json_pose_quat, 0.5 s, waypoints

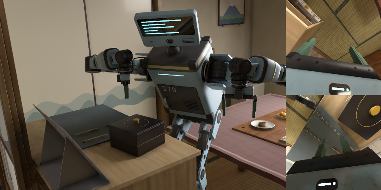R 404 -140 219, 0 -1 -100, 79 62 -1, 42. L 355 446 188, 0 0 -100, -25 97 0, 110. Base. Camera 1525 824 613, -77 -59 -26, -59 80 -6
{"right": {"position": [0.404, -0.140, 0.219], "rotation": [0.001, -0.437, -0.899, 0.003], "gripper": 0.042}, "left": {"position": [0.355, 0.446, 0.188], "rotation": [0.002, -0.125, 0.992, 0.002], "gripper": 0.110}, "base": [0.000, 0.000, 0.000]}

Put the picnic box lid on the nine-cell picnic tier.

{"done": true}
